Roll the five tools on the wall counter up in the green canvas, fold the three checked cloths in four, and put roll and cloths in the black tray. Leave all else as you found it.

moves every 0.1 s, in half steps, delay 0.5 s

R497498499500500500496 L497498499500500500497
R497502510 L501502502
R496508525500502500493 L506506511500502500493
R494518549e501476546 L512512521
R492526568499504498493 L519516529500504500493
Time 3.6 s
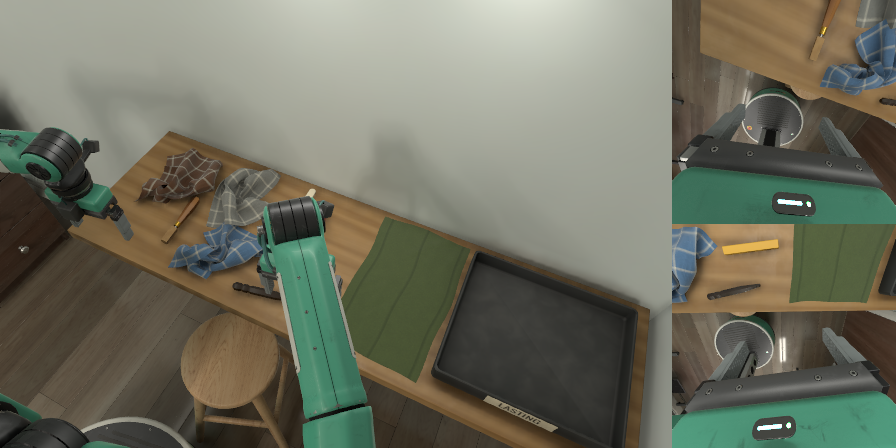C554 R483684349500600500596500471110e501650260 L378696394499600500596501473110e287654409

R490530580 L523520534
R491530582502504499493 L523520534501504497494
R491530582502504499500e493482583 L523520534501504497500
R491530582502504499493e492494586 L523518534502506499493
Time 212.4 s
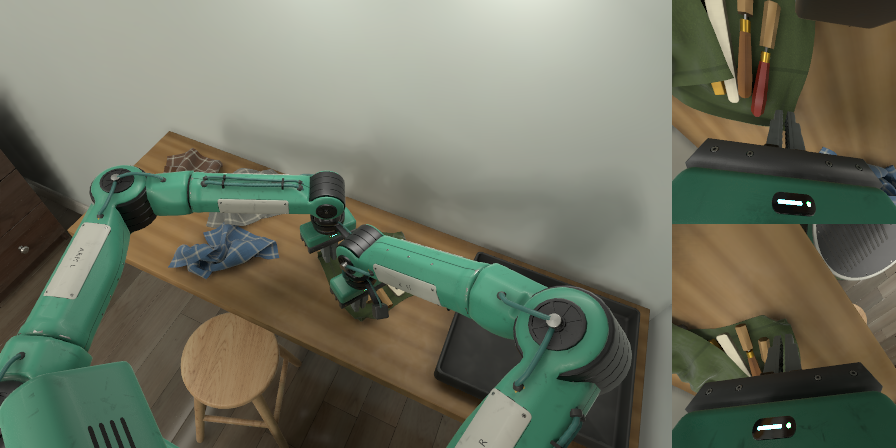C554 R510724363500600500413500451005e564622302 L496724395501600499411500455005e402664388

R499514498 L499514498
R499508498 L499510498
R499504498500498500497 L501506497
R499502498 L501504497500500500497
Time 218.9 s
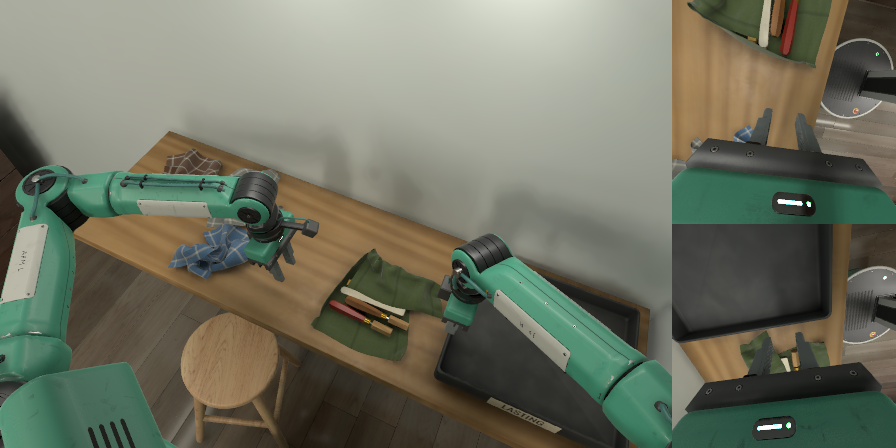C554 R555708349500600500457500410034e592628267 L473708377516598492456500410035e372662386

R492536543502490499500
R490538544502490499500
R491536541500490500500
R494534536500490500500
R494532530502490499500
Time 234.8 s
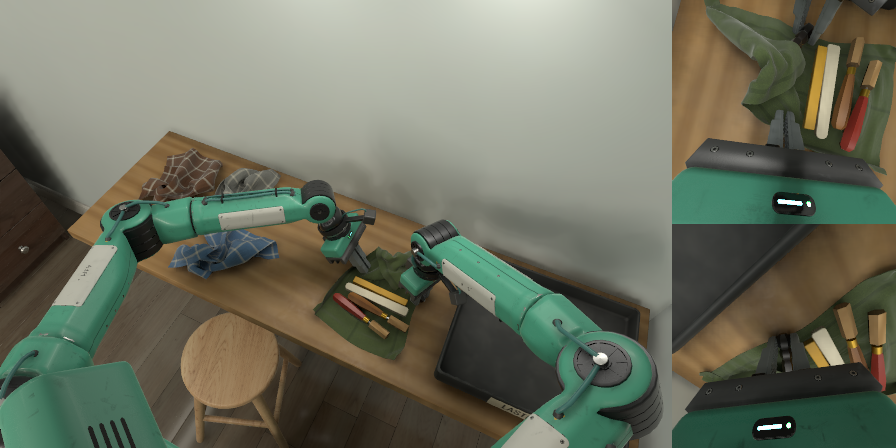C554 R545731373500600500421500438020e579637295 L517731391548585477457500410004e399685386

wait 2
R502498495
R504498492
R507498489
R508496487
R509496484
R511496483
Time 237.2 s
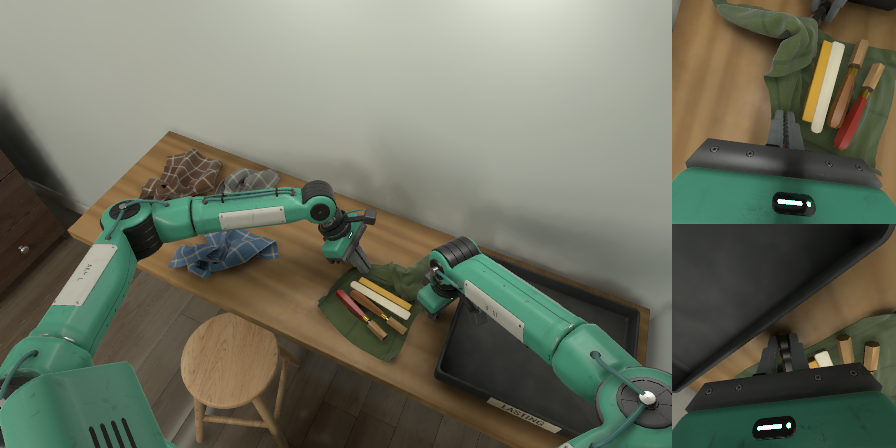C554 R552730363500600500421500439018e587638284 L517731391548584477457500410004e399685386

hold
R501494496495502498500 L496502499
R502490493492502494500 L496504499
R502484493488500491500 L496506501
R504480492485500488500
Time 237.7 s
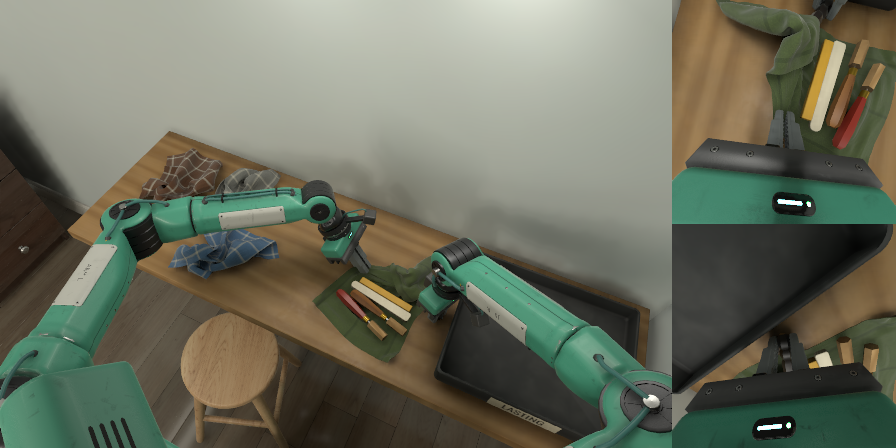C554 R553730362500600500421501439018e588638283 L517731391548584477457500410004e399685386

R504480494483502489500 L496508499
R504480494483502489500
R504478494485500488500
R506476492488500489500
R506478492486502490500
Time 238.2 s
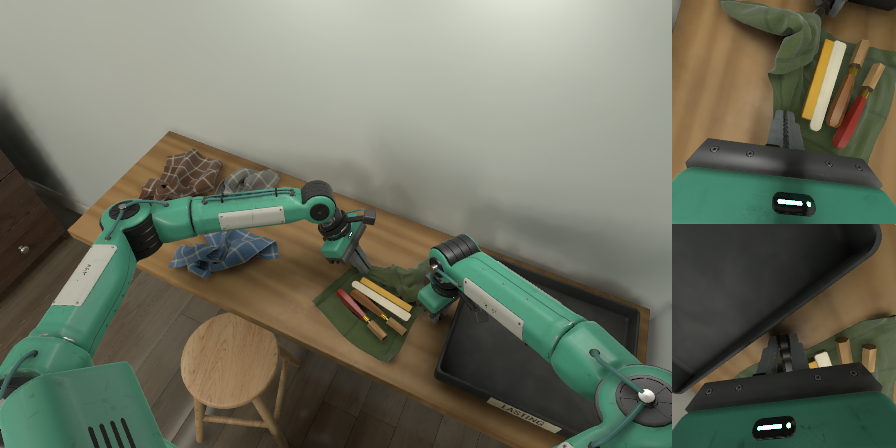C554 R553728361504600496421500439018e586636285 L517731391549584477457500410004e399685386

R506478492486502490500
R506480494488502489500 L496508501
R508482493490502491500
R506486494491502493500
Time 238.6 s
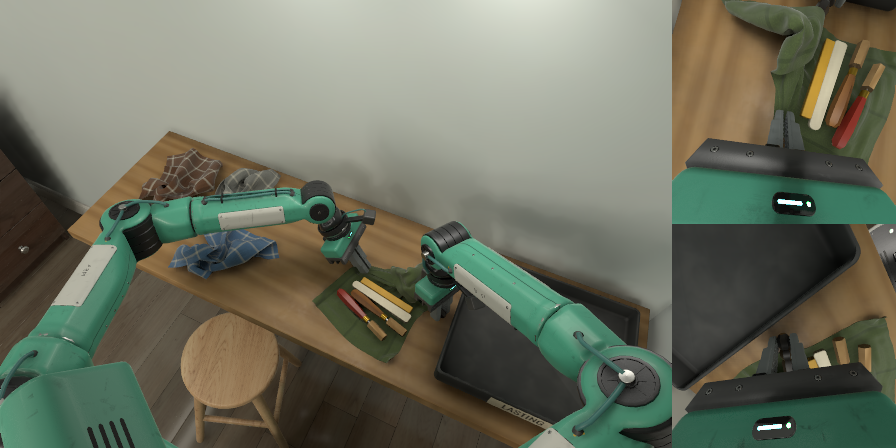C554 R553724360512598484421500439018e581633290 L517731391549584477457500410004e398685386

R506488494e495508510
R505492496495500498500e500512506
hold
R503498497
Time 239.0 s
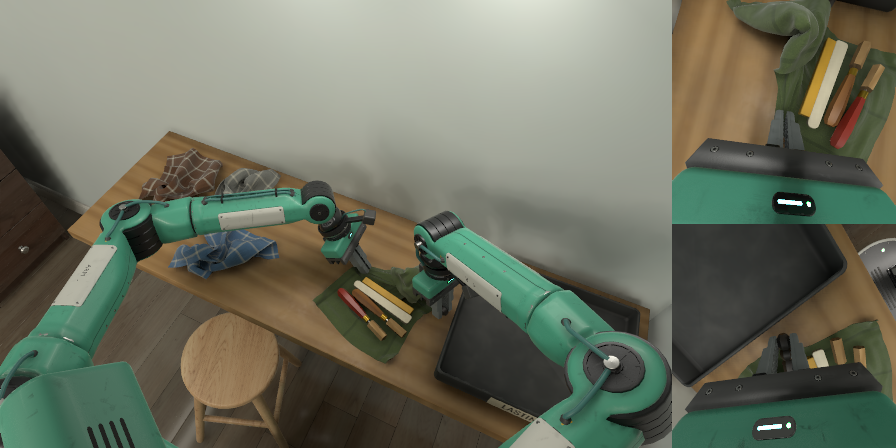C554 R554721360517596477421500439018e578631293 L517731391549584476457500410004e399685386

hold
hold
hold
hold
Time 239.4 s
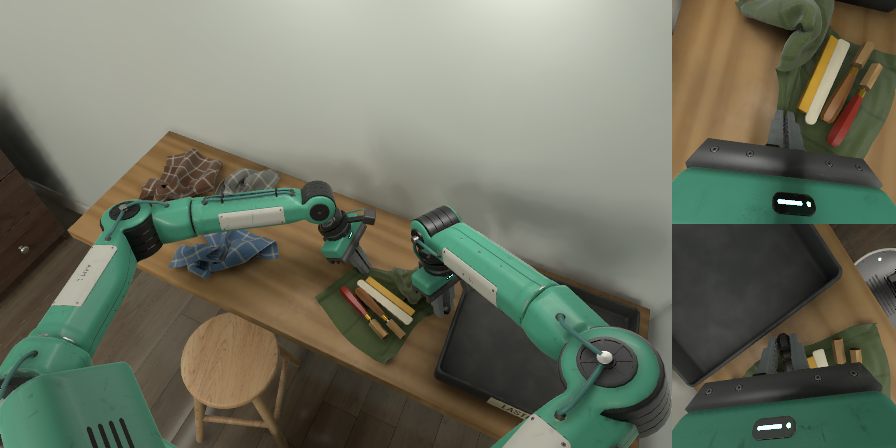C554 R554719359520594473421500439018e577631294 L517731391549584476457500410004e399685386

hold
hold
hold
hold
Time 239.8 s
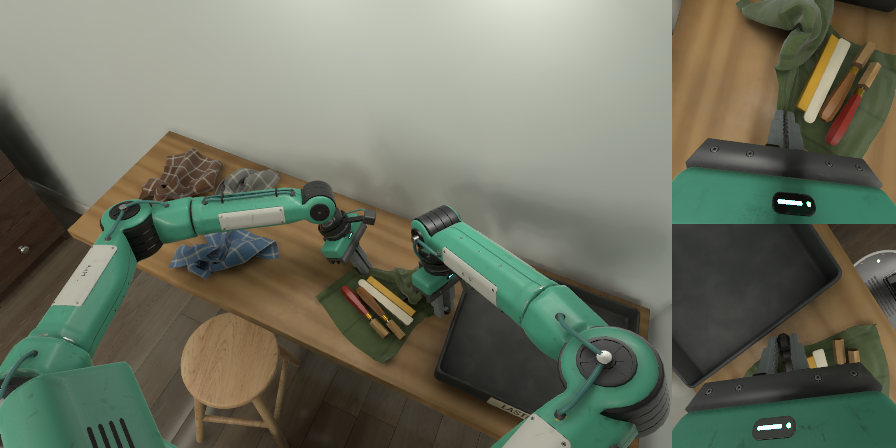C554 R554719359520594473421499439018e577631294 L517731391549584476457500410004e399685386

hold
hold
hold
hold
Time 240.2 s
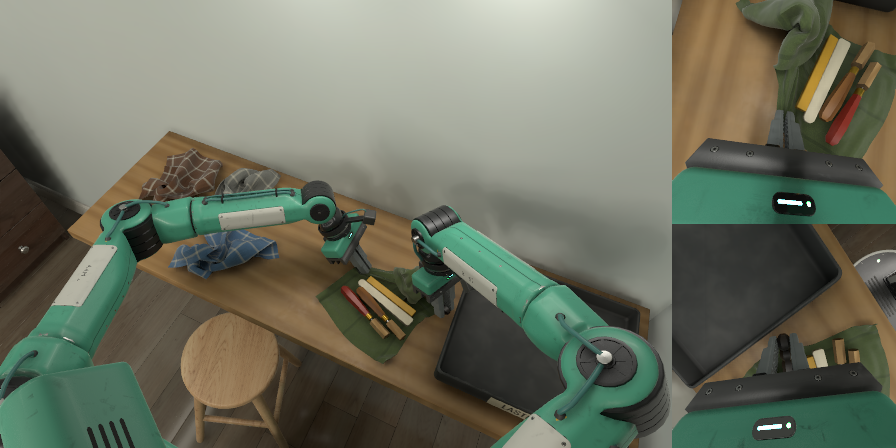C554 R555719359520594473420499439018e577631294 L517731391549584476457500410004e399685386

hold
hold
hold
hold
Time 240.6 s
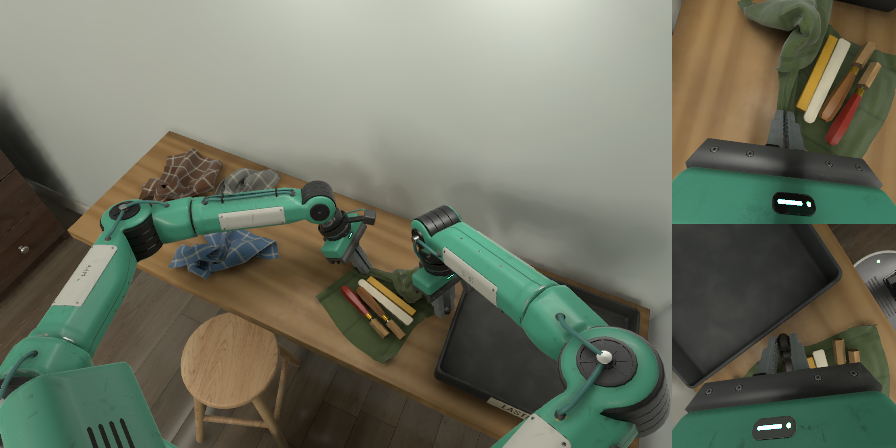C554 R555719359520594473421499439018e577631294 L517731391549584476457500410004e399685386

hold
hold
hold
hold
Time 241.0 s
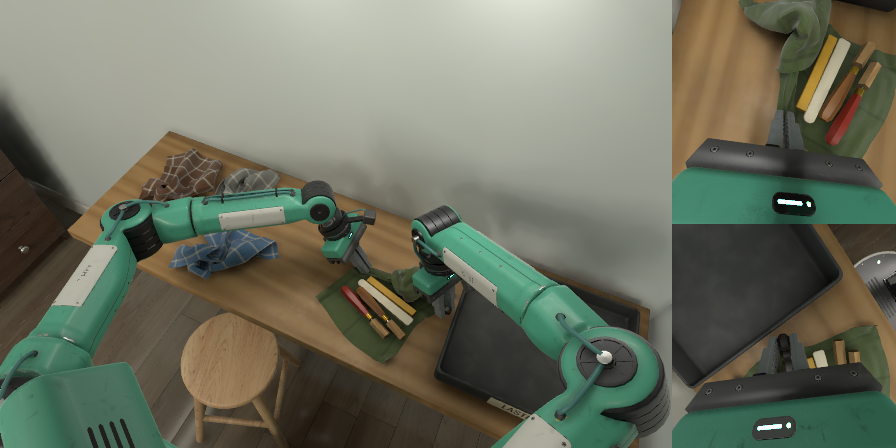C554 R555719359520594473421499439018e577631294 L517731391549584477457500410004e399685386

hold
hold
hold
hold
hold
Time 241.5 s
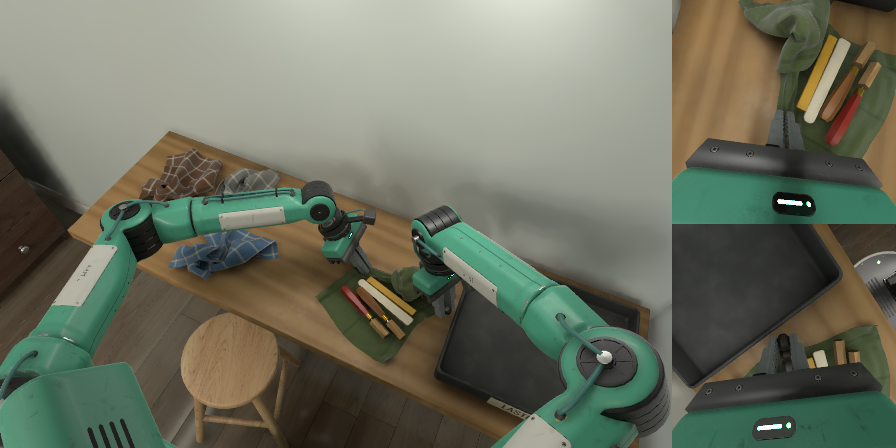C554 R555719359520594473421499439018e577631294 L517731391549584477457500410004e399685386

hold
hold
hold
hold
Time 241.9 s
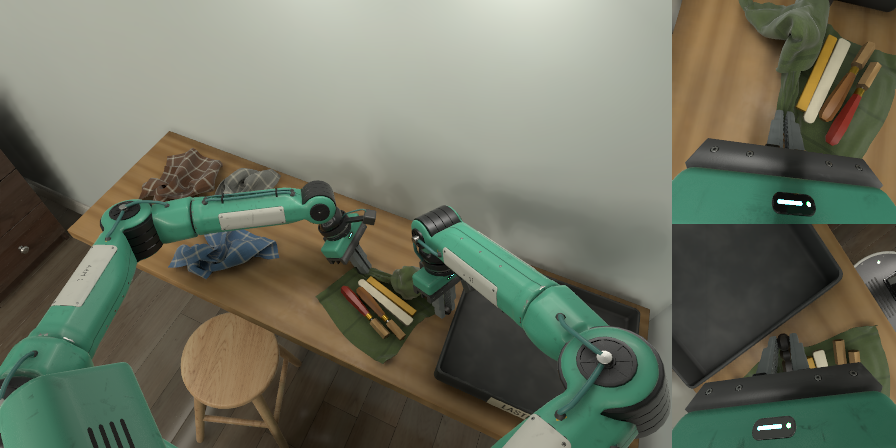C554 R555719359520594473421499439018e577631294 L517731391549584477457500410004e399685386

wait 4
R499498498501502497490
R501496497
R503496497499500498500
R504494494
R504492494497498499500
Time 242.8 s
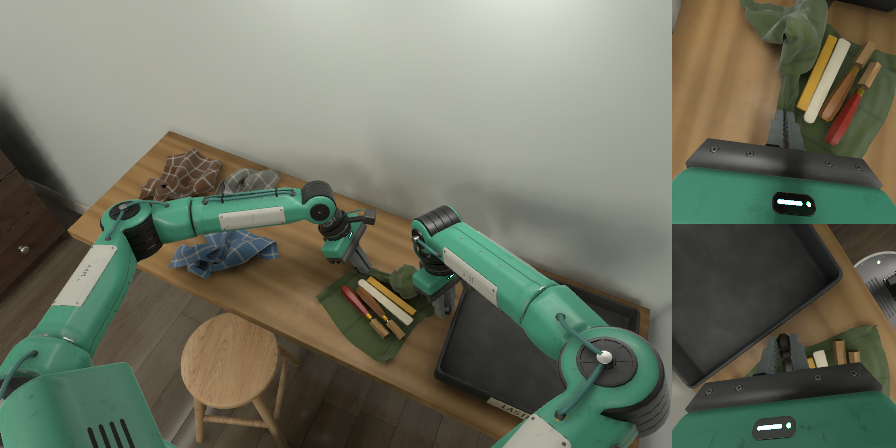C554 R555719359520594473421499439018e577631294 L517731391549584477457500410004e399685386

R504492494
R504492494497500497500
R506492492
R506490494499500496500
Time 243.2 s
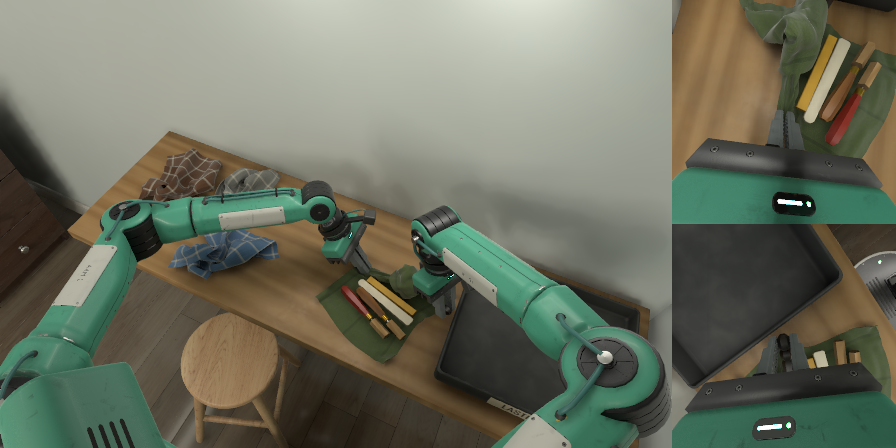C554 R555718359521594473421500439018e577631294 L517731391549584477457500410004e399685386

R508490493
R506490492497498497500
R507492491
R504494494
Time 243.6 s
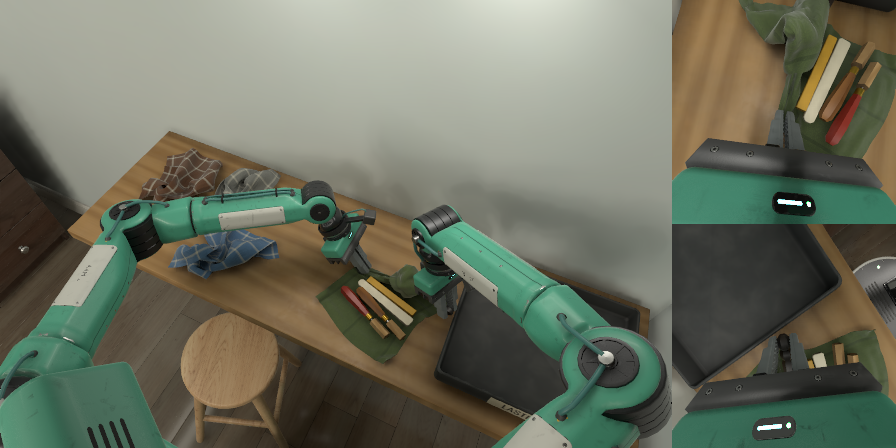C554 R556717358522593471422500438018e577631294 L517731391549584476457500410004e399685386

R502494495
R502496495499500498500
hold
R501498497
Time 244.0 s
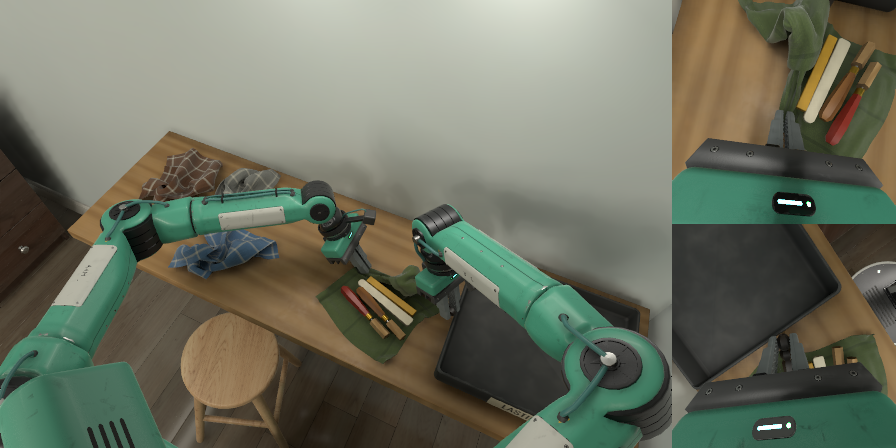C554 R557716357524592470422500437018e577630293 L517731391549584476457500410004e399685386

hold
hold
hold
hold
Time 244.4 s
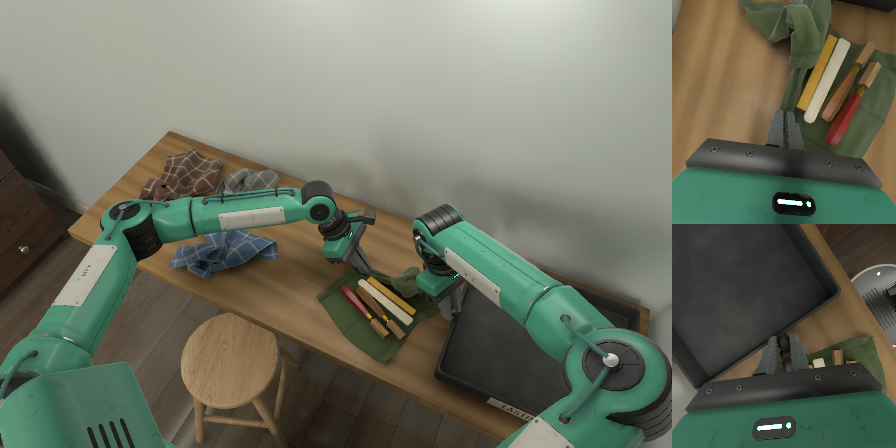C554 R557715356525592470423500437018e578629293 L517731391549584476457500410004e399685386

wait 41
R504496494
R506494492
R509492488500500500500
R512492487
R516490484499500498500
R516490484499500498500
R514490485
R514490485500500500500
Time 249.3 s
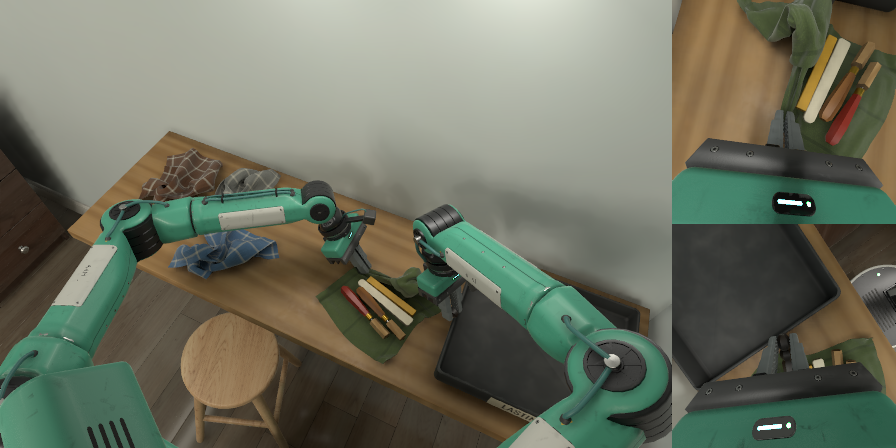C554 R557715356525592470423500436018e578629292 L517731391549584476457500410004e399685386

R514490485
R514490485499500498500
R513490483
R512490485
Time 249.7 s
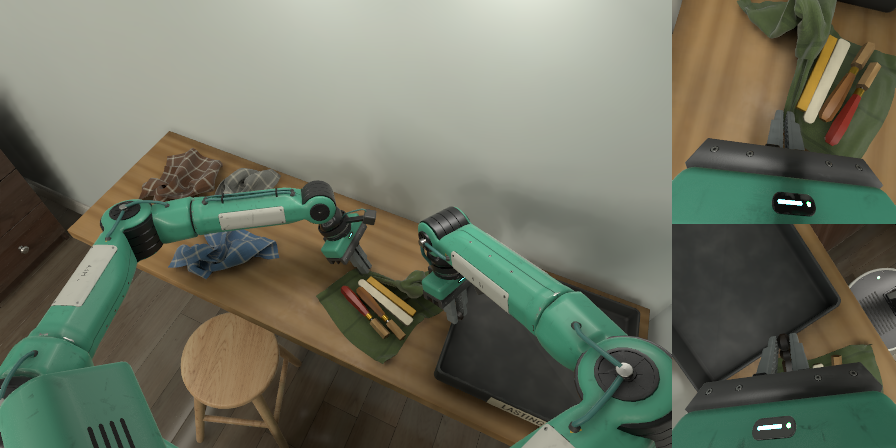C554 R560713353525592470423500436018e580628289 L517731391549584476457500410004e399685386

R514490485
R516490484500498500500
R512490485500498500500
R508490487
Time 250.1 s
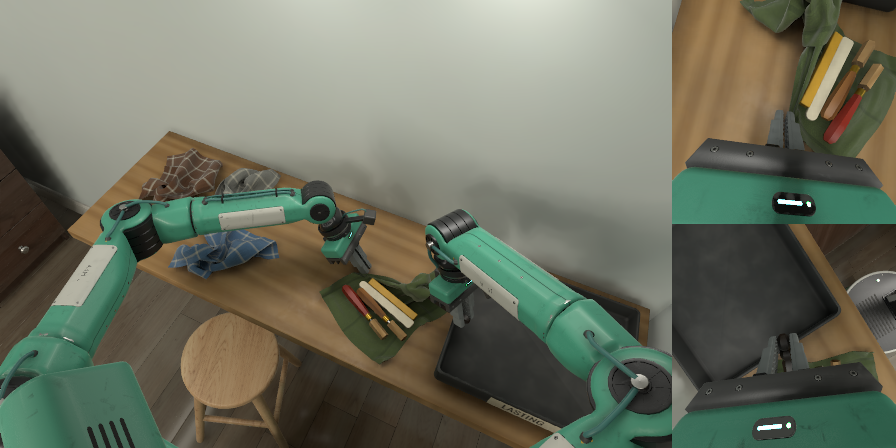C554 R562712350525592470424500435018e582627285 L517731391549584476457500410004e399685386

R507492489
R507494491500498500500
R506494492e499494496
R502494493
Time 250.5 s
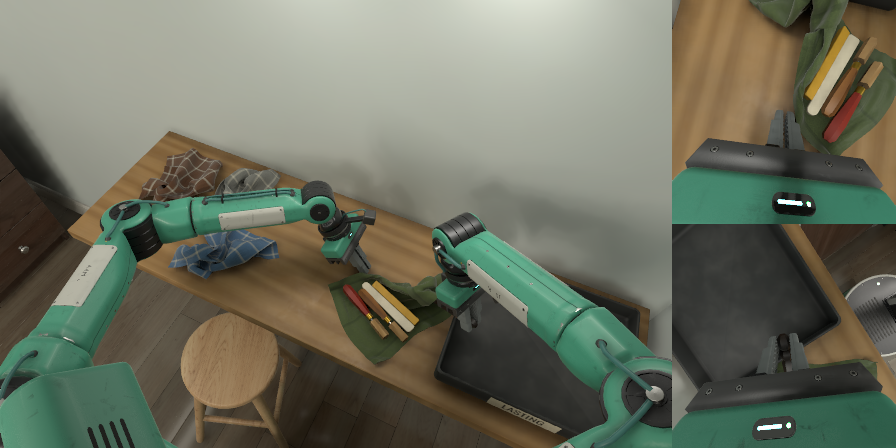C554 R565710348525592470424500435018e584626283 L517732391549584477457500410004e399685386

hold
hold
hold
hold
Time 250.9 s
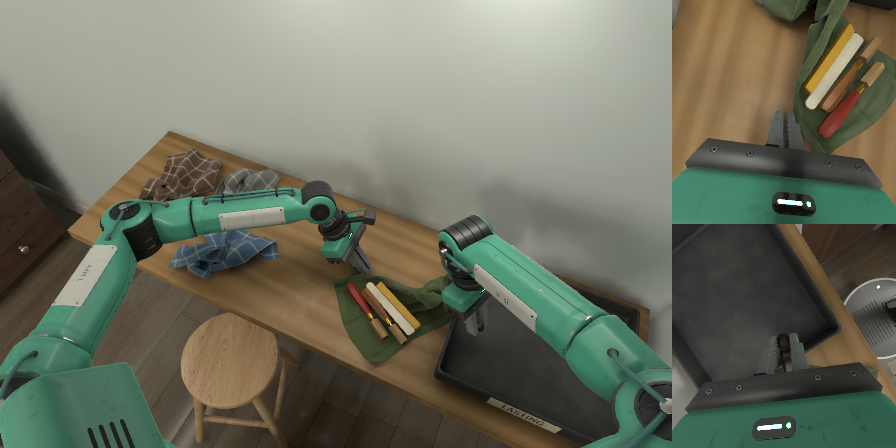C554 R567709345526592470425500434018e585625280 L517732391548584477457500410004e399685386

hold
R498498501
hold
hold
hold
